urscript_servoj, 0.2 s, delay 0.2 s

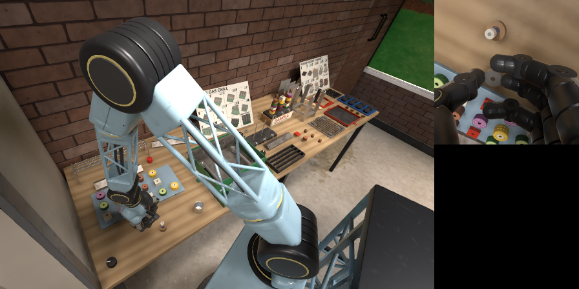R joints -19 39 -6 128 -21 16 -59, 546 67 82, 1 -17 -99, -4 98 -17, 20, tips 0 -42 176, 30 -11 159, 0 2 170, -30 -19 145. Torso joints 592. Base. Camera 106 316 947, 37 -63 -68, -82 -57 9
servoj([-0.3268, 0.6829, -0.1095, 2.2286, -0.3622, 0.2798, -1.0231])
rq_move(221)
set_thumb([0.000, -0.042, 0.176])
set_index([0.030, -0.011, 0.159])
set_middle([0.000, 0.002, 0.170])
set_ring([-0.030, -0.019, 0.145])
set_torso([0.592])
set_base([0.000, 0.000, 0.0000])

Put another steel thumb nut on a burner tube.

servoj([-0.0731, 0.6128, -0.0876, 2.2678, -0.4462, 0.2817, -1.2119])
rq_move(245)
set_thumb([0.000, -0.031, 0.175])
set_middle([0.000, -0.007, 0.166])
set_ring([-0.030, -0.019, 0.146])
set_base([0.000, 0.000, -0.0001])
